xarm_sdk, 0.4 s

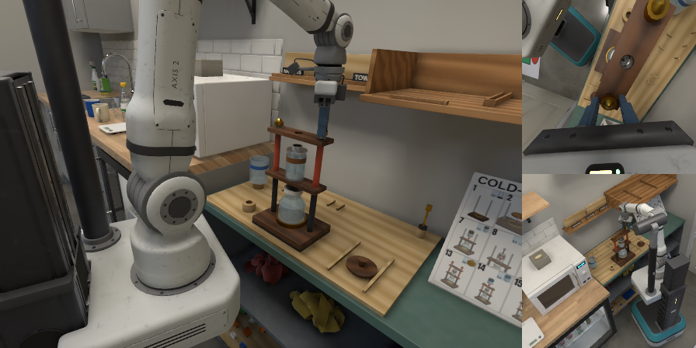R 462 70 347, 0 -2 -100, 70 72 -1, 37. Base. Camera -2 -472 520, 43 81 -40, 89 -46 4
arm.set_servo_cartesian([462.3, 70.1, 347.2, -179.4, 0.9, 135.9])
arm.set_gripper_position(283)
base.move(0.0, 0.0, 0.0)

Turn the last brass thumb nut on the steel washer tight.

arm.set_servo_cartesian([461.7, 70.4, 346.9, -179.8, 0.6, 135.9])
arm.set_gripper_position(167)
